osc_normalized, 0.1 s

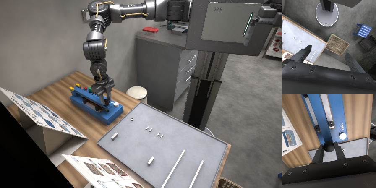R 432 -535 142, 0 0 -100, -93 37 0, 33. L 296 112 466, 0 0 -100, 0 100 0, 110. Camera 991 -151 714, -73 -24 -64, -30 95 -2

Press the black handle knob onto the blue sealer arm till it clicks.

[-0.003, 0.001, -0.014, 0.000, 0.000, 0.000, 0.57, 0.000, 0.000, 0.000, 0.000, 0.000, 0.000, -1.00]
